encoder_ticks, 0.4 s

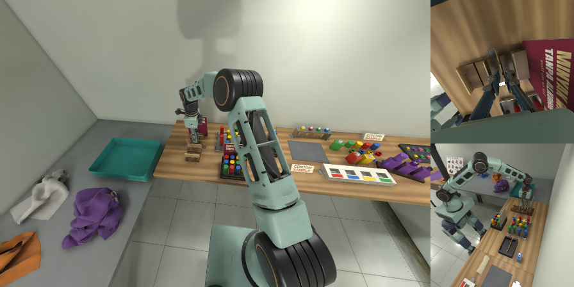R joints -23 54 16 71 -15 57 -49, 555 324 60, 0 0 -100, 100 0 0, 15. Torso joints 397. Base. Camera -3 144 680, 65 7 -76, 11 -99 0
1789,2666,2227,2856,1875,2693,1487,15,397,0,0,2048

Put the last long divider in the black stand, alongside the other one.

1788,2674,2225,2858,1873,2682,1489,15,397,0,0,2048
